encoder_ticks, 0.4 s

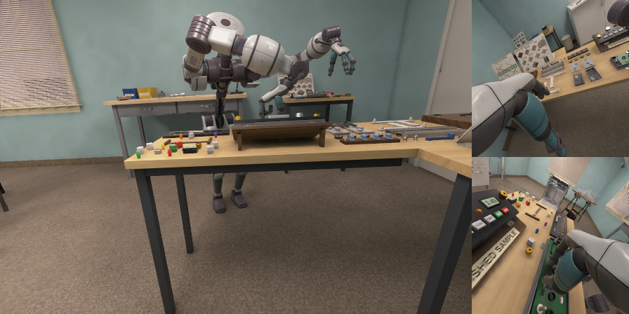R joints 142 4 -117 85 -70 106 9, 704 41 810, 7 -6 -100, -41 -91 3, 13, tips 22 34 153, 24 80 155, 9 56 79. L joints 107 110 -54 121 95 -66 16, 520 573 1019, 0 0 -100, -100 0 0, 119, tips 22 14 152, 30 -130 154, 6 -130 154. Torso joints 270. Base. Camera 1595 -401 969, -91 27 -31, 30 95 -5
3665,2095,717,3018,1250,3251,2151,13,22,34,153,24,80,155,9,56,79,3269,3299,1435,3428,3133,1297,2231,119,22,14,152,30,-130,154,6,-130,154,270,0,0,2048

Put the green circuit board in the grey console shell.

3646,2099,726,2987,1269,3264,2106,0,26,63,144,28,52,145,9,56,79,3270,3299,1435,3428,3133,1297,2230,119,22,14,152,30,-130,154,6,-130,154,270,0,0,2048
